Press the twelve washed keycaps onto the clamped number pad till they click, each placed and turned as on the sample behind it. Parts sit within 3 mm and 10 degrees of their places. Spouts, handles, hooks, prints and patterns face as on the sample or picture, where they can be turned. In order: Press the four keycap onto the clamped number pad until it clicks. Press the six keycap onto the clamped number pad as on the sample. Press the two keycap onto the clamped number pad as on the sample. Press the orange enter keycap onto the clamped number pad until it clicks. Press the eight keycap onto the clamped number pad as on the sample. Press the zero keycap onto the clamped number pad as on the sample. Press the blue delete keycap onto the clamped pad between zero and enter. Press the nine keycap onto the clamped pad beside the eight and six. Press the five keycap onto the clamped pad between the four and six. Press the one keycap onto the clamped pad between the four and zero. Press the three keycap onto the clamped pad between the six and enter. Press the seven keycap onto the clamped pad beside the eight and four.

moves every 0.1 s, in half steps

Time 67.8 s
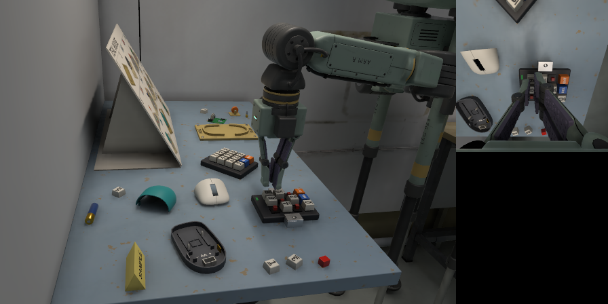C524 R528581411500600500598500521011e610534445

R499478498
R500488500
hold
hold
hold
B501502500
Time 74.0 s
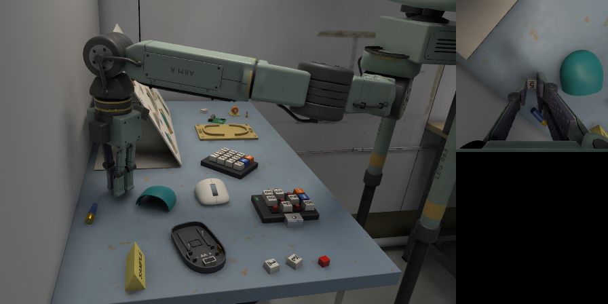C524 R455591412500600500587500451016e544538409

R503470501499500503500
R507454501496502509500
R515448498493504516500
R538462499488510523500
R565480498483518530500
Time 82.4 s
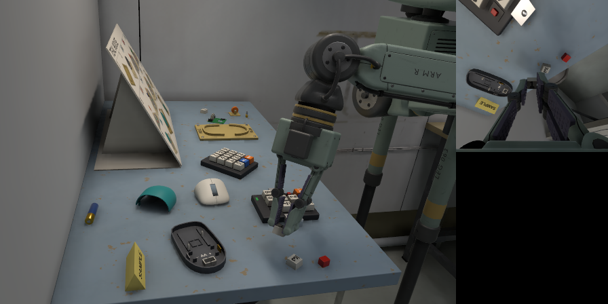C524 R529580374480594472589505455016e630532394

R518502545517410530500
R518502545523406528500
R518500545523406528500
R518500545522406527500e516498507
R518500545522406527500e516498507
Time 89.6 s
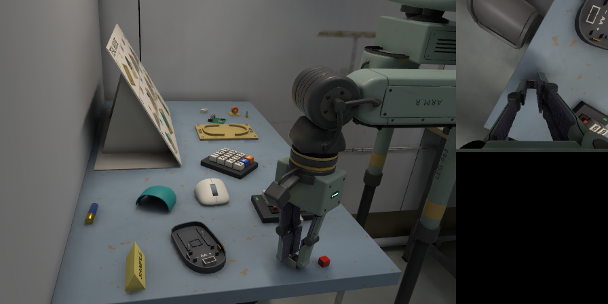C524 R534590368500600500432500573016e622530392

R501456506491500505500
R503450517481504511500
R508460546472516516500
R511478581470526517500
R512492615478538510500e559492527
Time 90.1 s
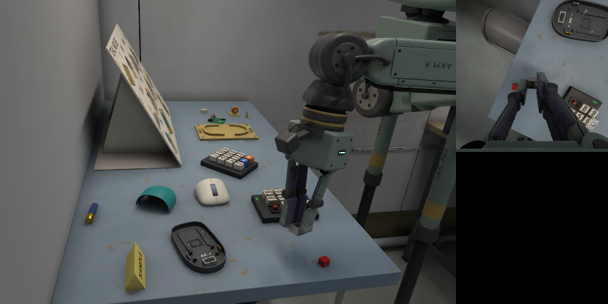C524 R536580377488598482439507579016e633523398

R511500638488548500500e537498516
R511506641503550489500
R510510628515544482500
R504514589524532477500
R498516554527522475500
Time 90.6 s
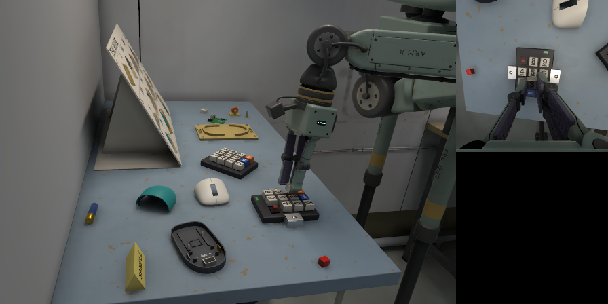C524 R539582410490599489475508596016e633522399

R498512524523510480500
R499508507512502489500
hold
hold
hold
R497506499
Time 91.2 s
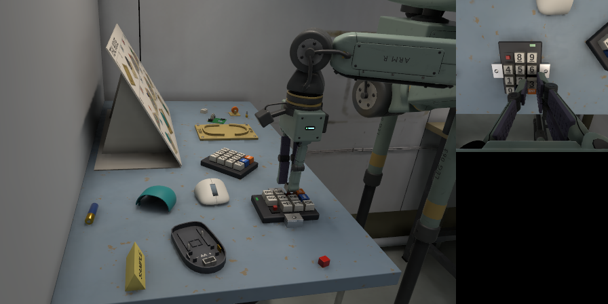C524 R539583413500600500479500598016e628523396

R497510499
R497512499
R500510500500500500510
R500506500500500500505
hold
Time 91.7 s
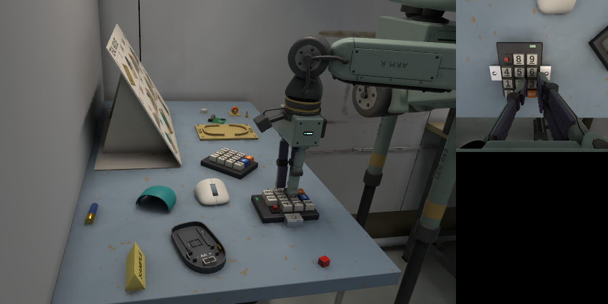C524 R538586413500600500479500598021e627524396

hold
hold
R500498500
R500496500500500500479
R500496500
hold
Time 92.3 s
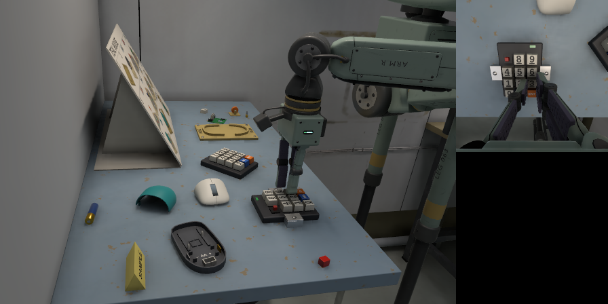C524 R538585413500600500479500598011e627524396

hold
hold
hold
hold
R500504500
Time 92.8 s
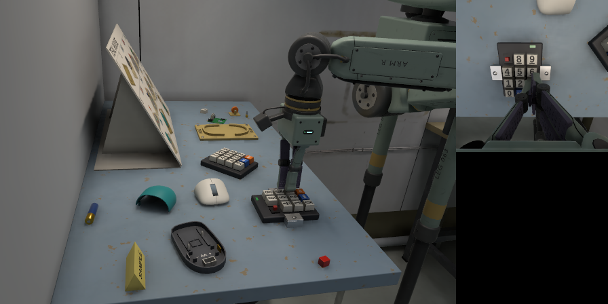C524 R538585413500600500479500598000e627524396

R500510500
R500514500
R500514500
R500520500
R500524500
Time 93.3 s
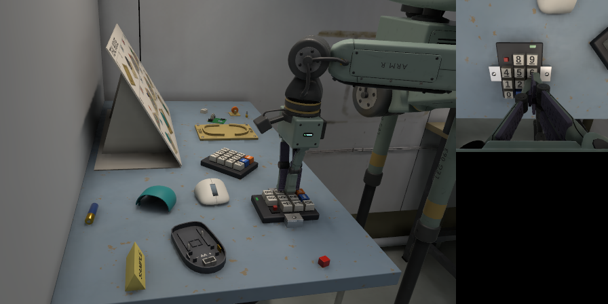C524 R538586413500600499479500598000e627524396

R500526500
hold
hold
R500504500
R499484503497502504524
R496470518488504511500
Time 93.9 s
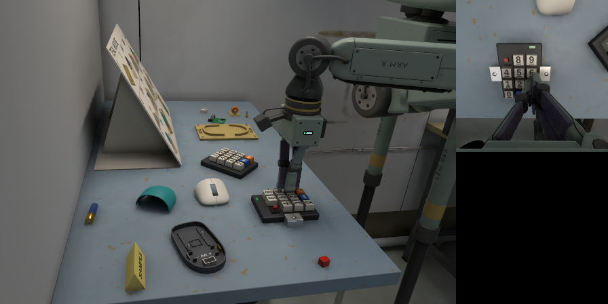C524 R538585413498600498480501598000e628524396

R492464539481504520500e514500504
R477474573483508523500e491514492
R464486603487514521500e458500487
R455496624496518514500
R450500636504520507500e379498476
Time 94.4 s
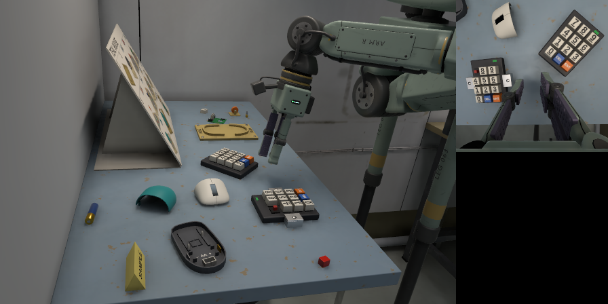C524 R530580438480597489490510599030e620522395

R450502639508520502500e356502480
R447502638509520504500e346508492
R450500639508520509500e348510508
R451500638508520514500e360500524
R450500636508520514500e355510536
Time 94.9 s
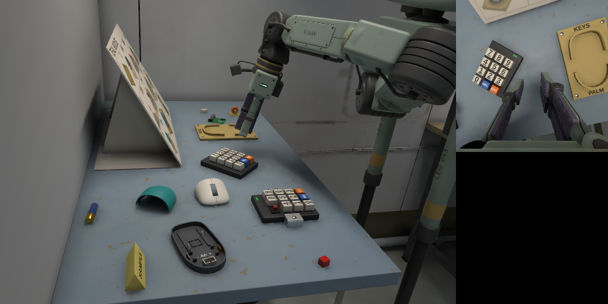C524 R517580475471596499508504600030e581522395

R447500638509522508500e349516550
R445502639509522504500e359504568
R447500638508520502500e374490582
R446500641506520503500e378498594
R444500642506520503500e379528598
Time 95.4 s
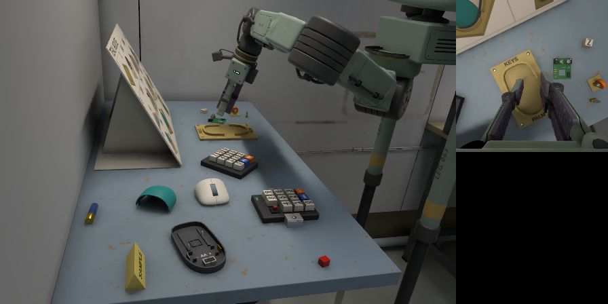C524 R504580512469595510527499596030e544523415

R446502636503520498500e392532607
R445504639501520493500e406516622
R447512626492518482500e418510636
R453522604485514469500e430518640
R465536572483510466500
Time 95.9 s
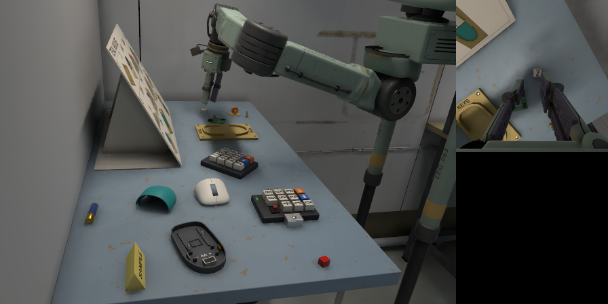C524 R491583545488599507541498591030e520528449

R479540537483506470500
R491530512490502483500
R495518503495500491500
hold
R499502498
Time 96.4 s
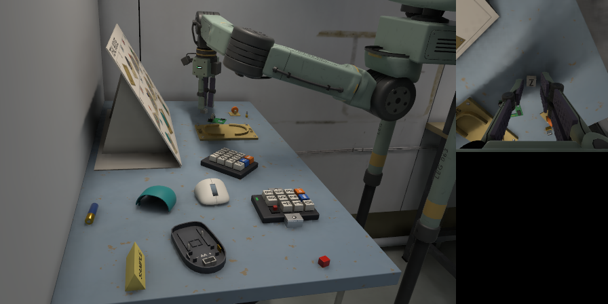C524 R489589548500600500542500591030e515533462

hold
hold
R499508498500502500500
R499514498500504500500
R500512500
R500506500500502500478
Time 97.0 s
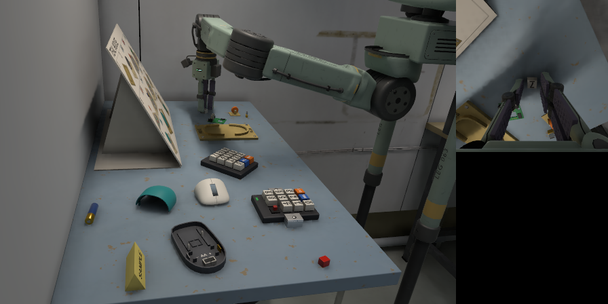C524 R489591548500600500544500590030e515534461

hold
hold
hold
hold
hold
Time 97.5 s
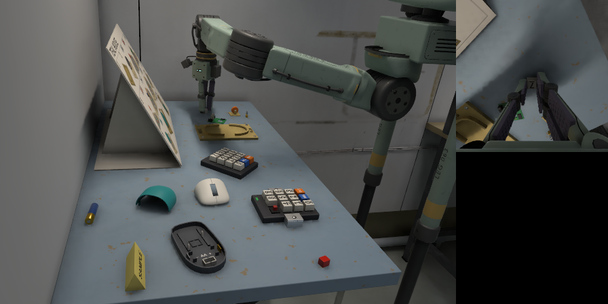C524 R489591548500600500544500590016e515534461

R500498500
R500486500
R500470500501500502500
R503454496504502507500
R506450485507506517500
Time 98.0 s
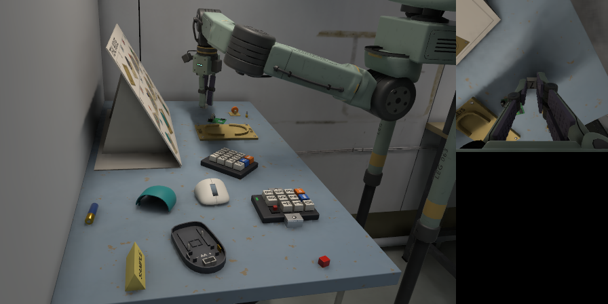C524 R489586547498600501545500589016e516531460

R515460457511518528500
R525478426513532536500
R535492395504548536500
R541500373493558532500
R543502364480562521500e585518370
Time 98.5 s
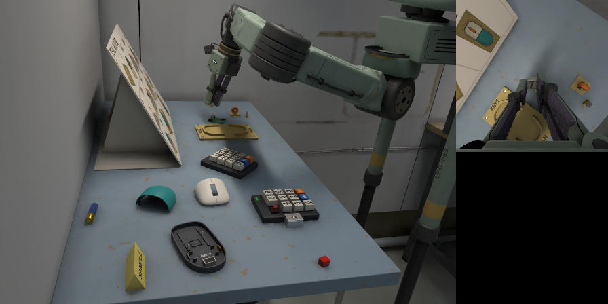C524 R497580525470595513571513569016e530527428

R542502362472564511500
R540502358464564506500
R540500358464562504500
R541500360464562502500
R541502360462562498500
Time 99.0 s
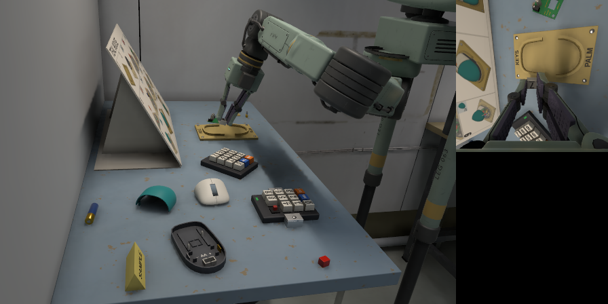C524 R507580488467594504594532513016e558533401

R539502361463562496500
R539502361462562494500e620538448
R541502360463564491500e622544459
R542500359464564488500
R540500358464562486500e626520484
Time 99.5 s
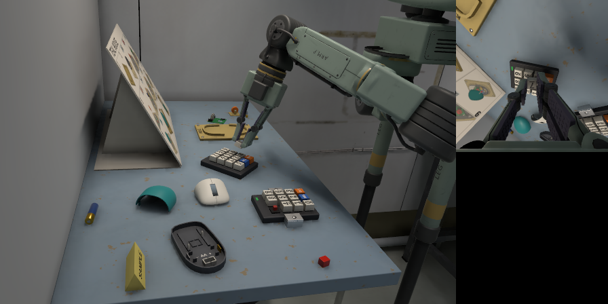C524 R518580451470595492584523450016e591544388

R539500357466562485500e630498498
R539500357469564481500e619498507
R539502361475564475500e591508511
R535506366490562466500e567488513
R529510376503556461500e535476510
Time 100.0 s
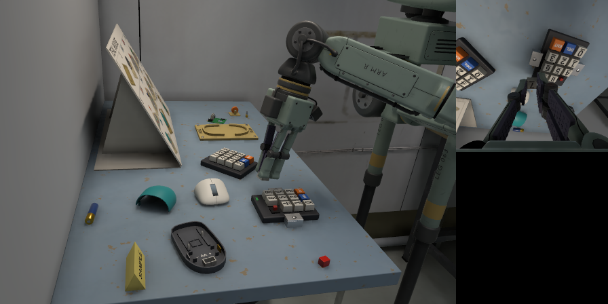C524 R527580414481597486542495409016e620544389

R519512411515540466500e506464506
R510516444519526473500e485470502
R502510471513512483500
R500506491507504492500
R500502500
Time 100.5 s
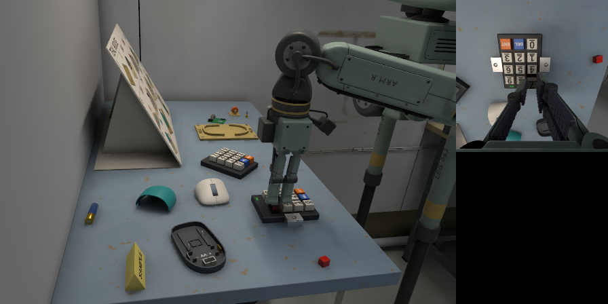C524 R530583400499600500520500402016e619539389

hold
hold
R502508499500498500500
R502514499
R502514499
R500510500500500500510
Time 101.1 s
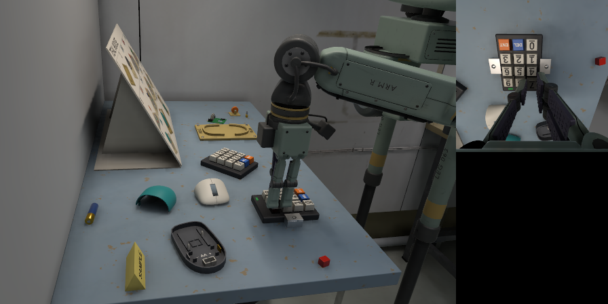C524 R530585400500600500521500402016e619541389

R500506500500500500505
hold
hold
hold
R500498500
R500494500500500500479
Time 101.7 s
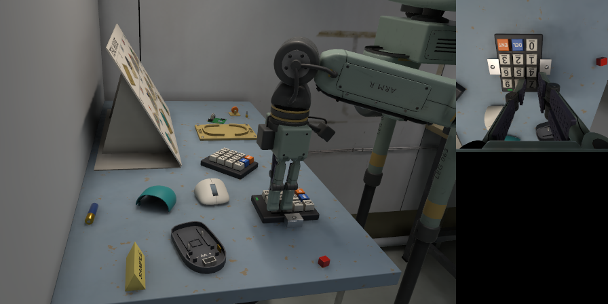C524 R530586400500600500521500402021e619541389

hold
hold
hold
hold
hold
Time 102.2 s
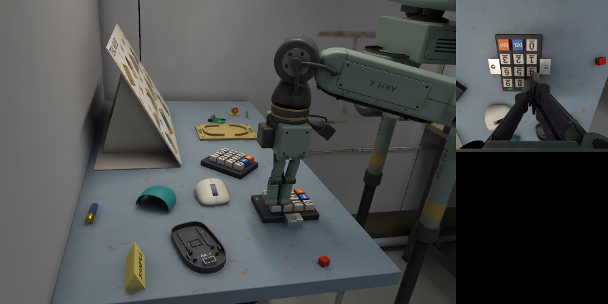C524 R530585400500600500521500402000e619541389

hold
R500504500
R500510500
R500514500
R500514500
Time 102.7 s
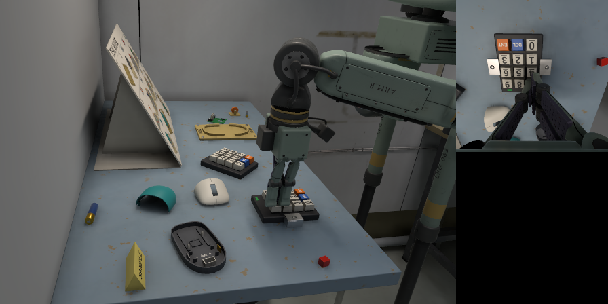C524 R530586400500600500521500402000e619541389

R500518500
R500524500
hold
hold
R500494500500500500500
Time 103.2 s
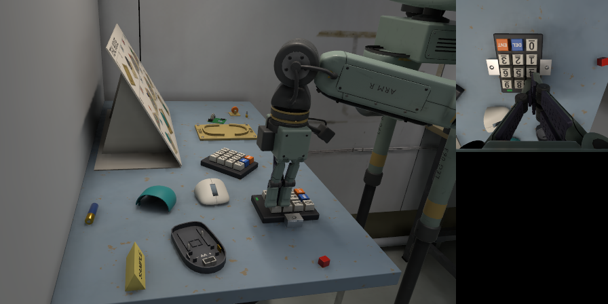C524 R530587400500600499521500402000e619541389

R501462502497500504540
R505426504486500512540
R508408509477500520540
R511422515473500525540
R514444517473500525540
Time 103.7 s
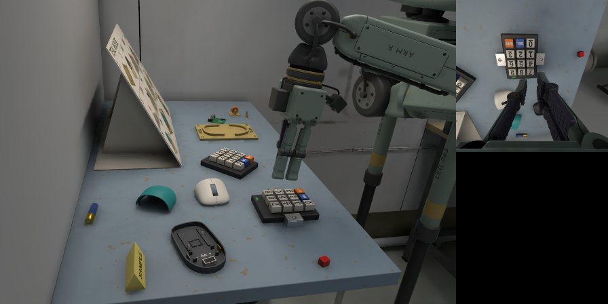C524 R532570402487598485522488403022e625534392

R516470516480500518538
R512488514492500509500
R507498508497500504500
hold
R501502502
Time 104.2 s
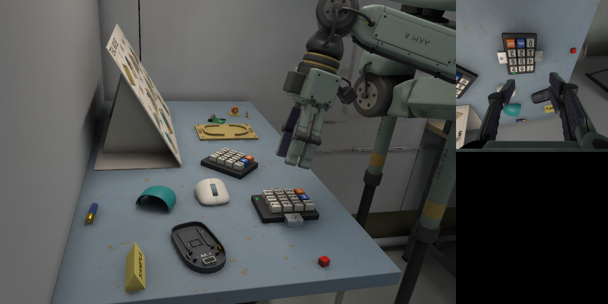C524 R535566405478594476523481405060e632533394

hold
hold
hold
hold
hold
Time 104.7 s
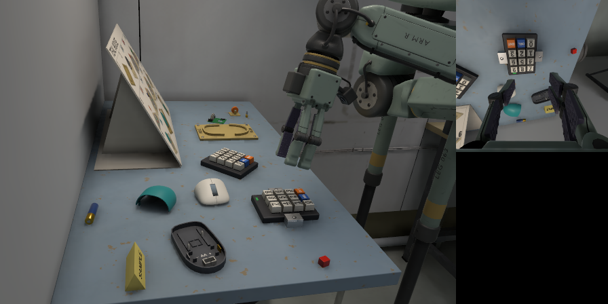C524 R535566405478594476523481405060e632533394

hold
hold
hold
hold
hold
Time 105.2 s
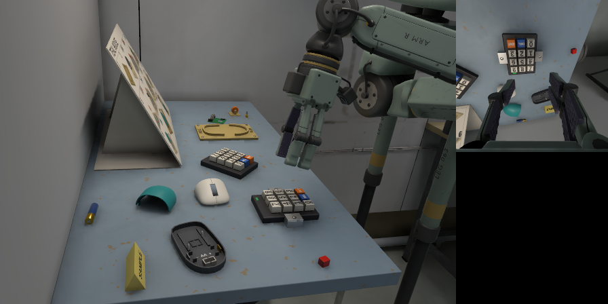C524 R535566405478594476523481405060e632533394

done
